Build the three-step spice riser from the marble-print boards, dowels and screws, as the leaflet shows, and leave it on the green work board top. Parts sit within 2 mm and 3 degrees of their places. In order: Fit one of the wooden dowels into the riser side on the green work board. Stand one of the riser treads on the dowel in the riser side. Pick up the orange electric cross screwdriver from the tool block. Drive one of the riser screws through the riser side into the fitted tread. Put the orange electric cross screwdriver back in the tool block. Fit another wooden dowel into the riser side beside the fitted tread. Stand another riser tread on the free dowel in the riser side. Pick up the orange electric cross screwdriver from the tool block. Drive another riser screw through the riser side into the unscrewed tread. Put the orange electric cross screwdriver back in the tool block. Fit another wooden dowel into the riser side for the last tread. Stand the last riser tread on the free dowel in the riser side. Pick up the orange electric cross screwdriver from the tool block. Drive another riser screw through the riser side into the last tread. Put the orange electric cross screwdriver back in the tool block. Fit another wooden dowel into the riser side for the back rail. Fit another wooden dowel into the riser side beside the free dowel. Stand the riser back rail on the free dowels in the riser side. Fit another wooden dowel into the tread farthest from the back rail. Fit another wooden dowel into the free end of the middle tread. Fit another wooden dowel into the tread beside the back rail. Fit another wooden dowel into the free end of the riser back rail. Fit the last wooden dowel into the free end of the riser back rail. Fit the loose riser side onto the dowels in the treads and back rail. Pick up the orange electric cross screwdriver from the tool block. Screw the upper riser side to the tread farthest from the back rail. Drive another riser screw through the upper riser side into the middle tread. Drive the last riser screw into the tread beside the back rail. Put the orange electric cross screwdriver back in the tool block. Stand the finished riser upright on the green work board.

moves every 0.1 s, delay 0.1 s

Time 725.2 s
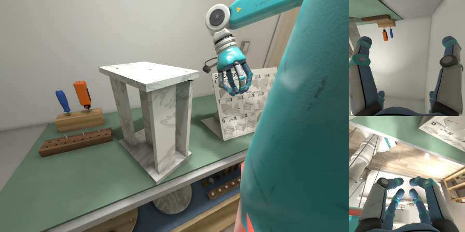C530 R551534350535586463594467512023t500481623i517500622m500517622r483500623e596466341 L365542216478502598428567483126t500586615i586500615m500414615r414500615e409496117 E445530

R475477515499462515500e489497506
R471475513499463515500e490498506
R468474510500466514500e489501507
R466475506502471513500e489501507
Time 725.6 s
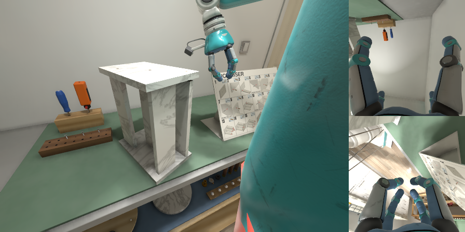C530 R539524357530593481578487561024t500481623i518500623m500519623r482500623e592464343 L365542216478502598428567483126t500586615i586500615m500414615r414500615e409496117 E445530

R461474501503476514500e487504508
R458473496503480515500e484505509
R457473489503483515500e482509510
R458474483504485513500e481506510
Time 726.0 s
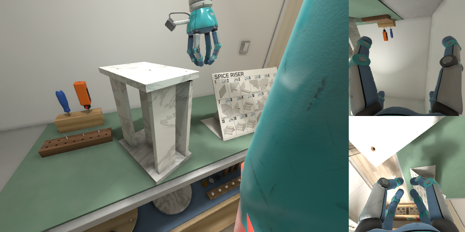C530 R521513357514599493553498585024t500481623i518500623m500519623r482500623e586465347 L365542216478502598428567483126t500586615i586500615m500414615r414500615e409496117 E445530

R465480478503485510500e481504509
R472485476502486508500e481505508
R482491479501489505500e487501505
R490495485501492502500e494494502
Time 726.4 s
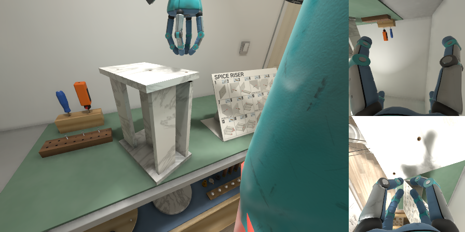C530 R506506348501600499534500594024t500481623i518500623m500519623r482500623e578469351 L365543216478502598428567483126t500586615i586500615m500414615r414500615e409497117 E445530

R496498492e497496501
hold
R501499500
hold
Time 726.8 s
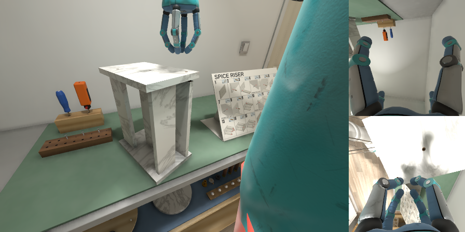C530 R505505345500600500529500596024t500481623i518500623m500519623r482500623e575467352 L365542216478502598428567483126t500586615i586500615m500414615r414500615e409496117 E445530

hold
hold
R500502499
R500506500
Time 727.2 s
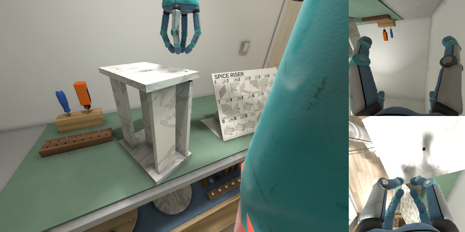C530 R505505345500600500529500596024t500481623i518500623m500519623r482500623e575467352 L365542216478502598428567483126t500586615i586500615m500414615r414500615e409496117 E445530

R499511500
R497514499500499501500
R497517499
R498517500
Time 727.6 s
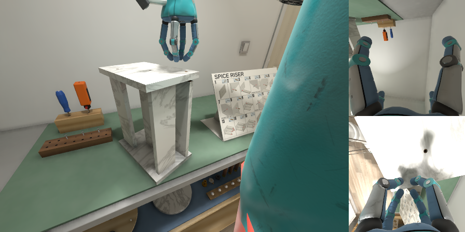C530 R504511345500600500529500596024t500481623i518500623m500519623r482500623e575469352 L365542216478502598428567483126t500586615i586500615m500414615r414500615e409496117 E445530

R499514499
R500510499
R501506499
R501505500
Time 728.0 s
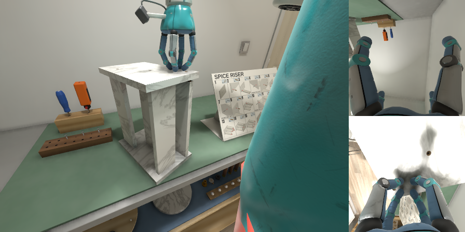C530 R503516345499600500529500596023t500482623i518500623m500519623r482500623e575472352 L365542216478502598428567483126t500586615i586500615m500414615r414500615e409496117 E445530

hold
hold
R501507501m500500501r498500501
R501510501t500499500
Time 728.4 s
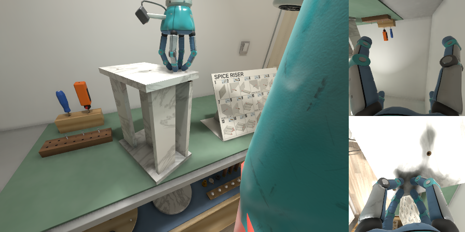C530 R503516345499600500529500596023t500482623i518500623m500519623r482500623e575472353 L365542216478502598428567483126t500586615i586500615m500414615r414500615e409497117 E445530

R501512500
R501514501500500499500
R501516501
R501517501t500502500i496500499m500495499r503500500
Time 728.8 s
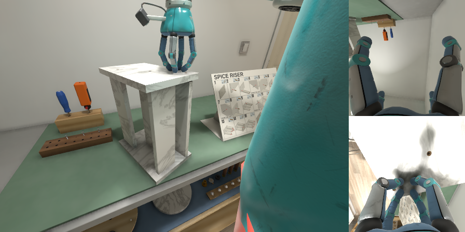C530 R503517346499600501529499596023t500482622i518500623m500519623r482500622e575472353 L365542216478502598428567483126t500586615i586500615m500414615r414500615e409497118 E445530

R501517501t500507497i488500495m500488495r511500495
Rt500513494i481500490m500480490r519500490
R501516502t500513494i481500489m500481489r518500489
Rt500505499i490500495m500490495r510500495
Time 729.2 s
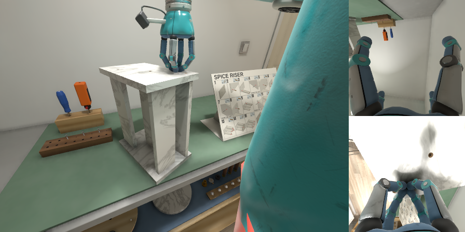C530 R503518345499600500528500596001t500492616i507500617m500507617r493500617e575473353 L365542216478502598428567483126t500586615i586500615m500414615r414500615e409497118 E445530

Rt500499502i496500499m500496499r504500499
R502513502t500497503i499500501m500499501r501500501
R502515502t500495504i502500502m500502502r498500502
R502517502t500494505i504500503m500504503r496500503
R502518502t500492505i506500504m500506504r494500504
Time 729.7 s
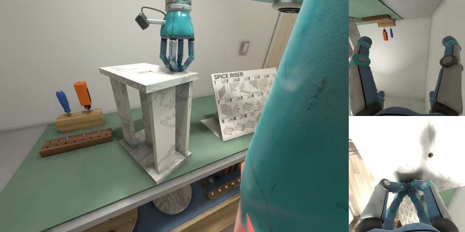C530 R502519346499600501528500596000t500493616i507500617m500507617r493500617e575473353 L365542216478502598428567483126t500586615i586500615m500414615r414500615e409497118 E445530

R502518502t500492506i507500505m500507505r493500505
hold
R502518502i506500505r494500505
hold
R502517502t500491506i507500505r493500505
R502509502i508500505m500508505r492500505
R502501502m500509505
R501498500t500491506i508500505r492500505
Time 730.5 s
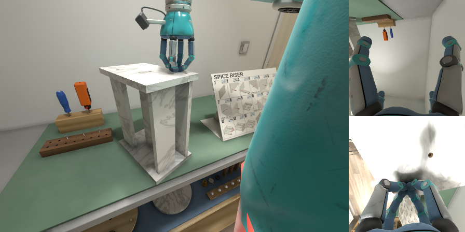C530 R503518345499600501528500596003t500492617i508500618m500508618r492500617e575473353 L365542216478502598428567483126t500586615i586500615m500414615r414500615e409497118 E445530

R498497495499500499500
R492496485499500499500i505500502m500504502r495500502
R485495476r497500501
R478496466500501499500t500497501i504500501m500503501r496500501e466510509
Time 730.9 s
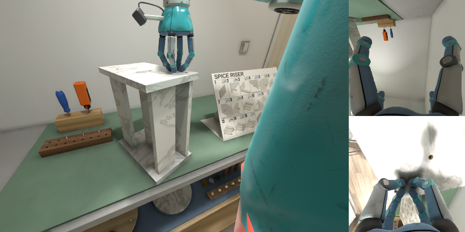C530 R501517342500600499528501596017t500485622i515500622m500515622r485500622e572474353 L365542216478502598428567483126t500586615i586500615m500414615r414500615e409496117 E445530

R475498460m500503501e458506508
R481499468r498500501e467501505
R492499485
hold
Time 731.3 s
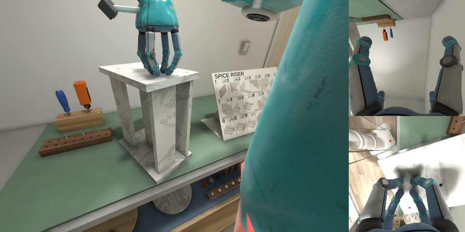C530 R492516328501600500529500596023t500482623i518500623m500518623r482500623e557476356 L365542216478502598428567483126t500586615i586500615m500414615r414500615e409496117 E445530

hold
R500499500
hold
hold
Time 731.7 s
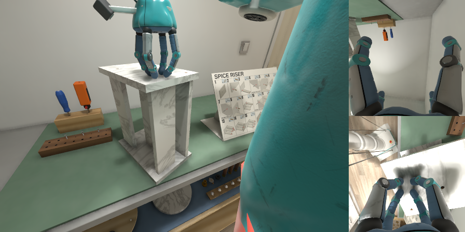C530 R491516327501600500529500596023t500482623i518500623m500518623r481500623e556476356 L365542216478502598428567483126t500586615i586500615m500414615r414500615e409496117 E445530

hold
R499498496
R496498491500500501500
R492500487
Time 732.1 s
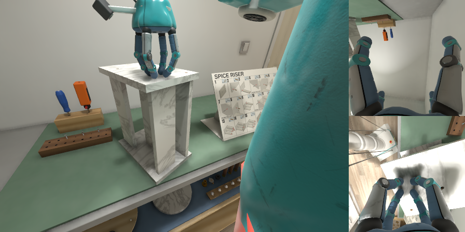C530 R491516327501600500529500596023t500482623i518500623m500518623r481500623e555476356 L365542216478502598428567483126t500586615i586500615m500414615r414500615e409496117 E445530

R491502485
R494505489
R497508493
R499510497t500498501i501500501
